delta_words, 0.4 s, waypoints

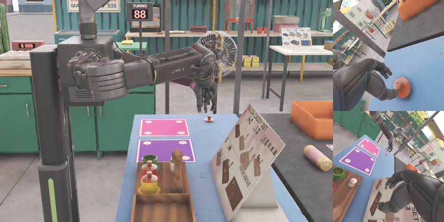R 115 349 1140, 0 100 0, 31 0 95, 44, tips 13 11 104, 20 67 105, 5 68 105, -8 34 56, -17 33 50. L 236 605 1901, 0 100 0, -75 0 -67, 36, tips 12 -15 105, 20 -64 105, 5 -64 105, -8 -34 55, -18 -34 49. Base. Camera 670, 0 31 95, 100 0 0

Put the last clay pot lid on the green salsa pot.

R right 0 open 1t499500500m500500500r500500499l500500500 L right 2 down 39 near 2 open 1t500500500r500501499l500500500 B500500500
